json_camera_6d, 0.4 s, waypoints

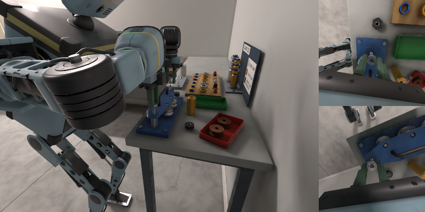R -21 -13 586, 3 89 45, 42 -42 80, 27. L 58 -131 817, 3 89 45, 89 17 -41, 26. Base. Camera 374, -4 -89 -45
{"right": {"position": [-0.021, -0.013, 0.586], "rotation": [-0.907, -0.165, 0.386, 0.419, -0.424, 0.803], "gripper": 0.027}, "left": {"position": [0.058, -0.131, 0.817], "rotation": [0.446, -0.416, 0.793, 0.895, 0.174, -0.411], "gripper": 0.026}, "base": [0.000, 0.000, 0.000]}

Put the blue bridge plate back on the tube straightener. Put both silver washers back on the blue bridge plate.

{"right": {"position": [-0.021, -0.011, 0.586], "rotation": [-0.906, -0.167, 0.389, 0.422, -0.424, 0.801], "gripper": 0.017}, "left": {"position": [0.058, -0.130, 0.818], "rotation": [0.447, -0.415, 0.793, 0.894, 0.174, -0.413], "gripper": 0.016}, "base": [0.000, 0.000, 0.000]}
